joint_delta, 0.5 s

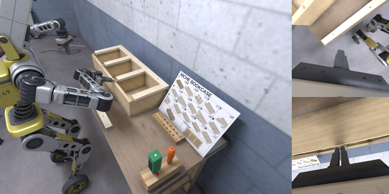R joints 65 29 -90 125 5 -102 -87, 462 -76 162, 86 -8 -50, 10 100 0, 6. L joints 90 75 -71 126 102 -106 -3, 330 298 252, -1 0 -100, -82 -57 1, 0. Torso joints 360. Base. Camera 101 -939 810, 46 59 -66, 79 -61 1

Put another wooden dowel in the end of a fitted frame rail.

R501499504486509512496494 B500500500
